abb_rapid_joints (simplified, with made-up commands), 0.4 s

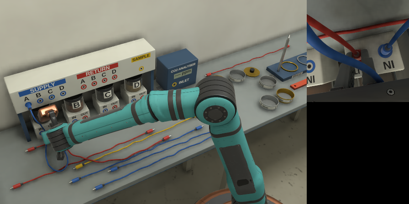R joints -63 16 102 -64 47 96, 561 662 42, 79 10 -60, -13 99 0, 12. Camera -467 632 1056, 69 -27 -67, -36 -93 1
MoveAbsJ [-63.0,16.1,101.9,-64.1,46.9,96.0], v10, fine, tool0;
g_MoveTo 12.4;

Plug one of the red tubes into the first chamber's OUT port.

MoveAbsJ [-63.3,16.1,101.9,-64.0,47.7,96.0], v10, fine, tool0;
g_MoveTo 22.4;
